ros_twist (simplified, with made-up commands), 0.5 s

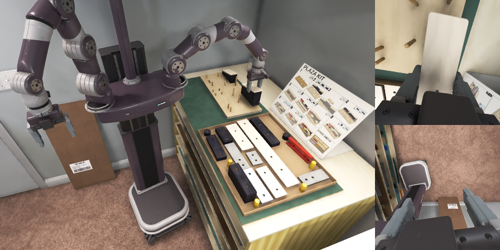R 248 -369 351, 0 0 -100, 0 -100 0, 94. L 113 693 142, 0 0 -100, 20 98 0, 59. Base. Camera 989 -221 919, -67 34 -66, 47 88 -2

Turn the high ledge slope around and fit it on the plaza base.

right_twist: {linear: {x: 0.000, y: 0.000, z: 0.000}, angular: {x: 0.00, y: 0.00, z: 0.00}}
right_gripper: {position: 0.094}
left_twist: {linear: {x: 0.006, y: 0.001, z: -0.022}, angular: {x: -0.01, y: 0.00, z: -0.01}}
left_gripper: {position: 0.049}
cmd_vel: {linear: {x: 0.000, y: 0.000}, angular: {z: 0.000}}
